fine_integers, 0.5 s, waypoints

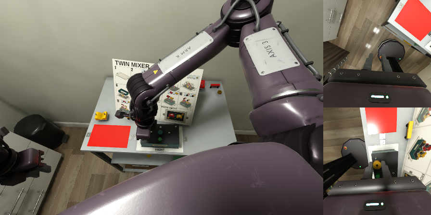R 358 -53 120, 4 8 -100, 89 -45 0, 24. L 341 303 191, 0 0 -100, 1 -100 0, 24. Base. Head -24 57. Camera 120 -26 685, 50 -22 -84, -40 -92 0
35812,-5305,11983,-26288,-16225,-1206,2356,34147,30280,19145,-31407,-136,43,2433,0,0,0,-4150,9939

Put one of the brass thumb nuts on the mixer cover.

35903,-4062,10073,-26187,-16366,-1401,31,34128,30203,19171,-31390,-135,33,2433,2,3,-4,-4152,9939
